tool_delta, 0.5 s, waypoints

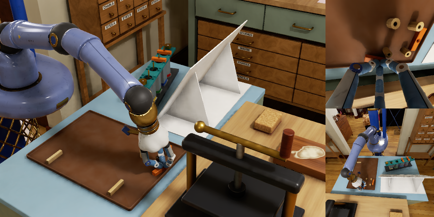R -29 825 931, 21 97 12, 83 -24 50, 3, tips 0 -9 146, 9 4 147, -9 5 146. Base. Camera 1660, -2 56 83, 100 3 0

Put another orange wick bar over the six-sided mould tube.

R484446489500500500503t500495502i500500500m501500500 B500500500
